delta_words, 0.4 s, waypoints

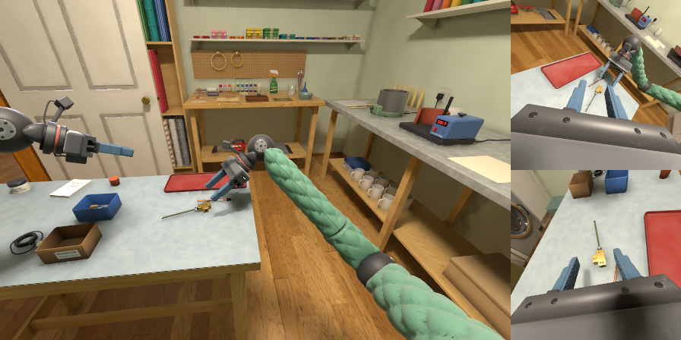R -136 394 552, -75 57 -33, -41 0 91, 63. L -339 233 504, 70 46 55, 68 -20 -70, 35. Camera 463, 0 50 87, 100 0 0

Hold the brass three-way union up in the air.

R left 2 down 3 near 1 close 12 L right 0
